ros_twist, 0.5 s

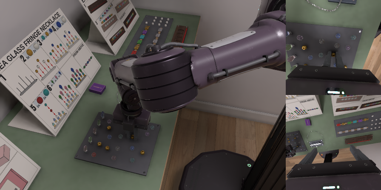R 539 -165 361, 0 0 -100, 0 -100 0, 110. L 427 250 15, 0 0 -100, -100 -9 0, 13. Camera 206 757 724, 25 -68 -68, -94 -35 1

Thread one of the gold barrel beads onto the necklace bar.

right_twist: {linear: {x: 0.000, y: 0.000, z: 0.000}, angular: {x: 0.00, y: 0.00, z: 0.00}}
right_gripper: {position: 0.110}
left_twist: {linear: {x: 0.005, y: -0.135, z: 0.102}, angular: {x: 0.00, y: 0.00, z: 0.00}}
left_gripper: {position: 0.000}
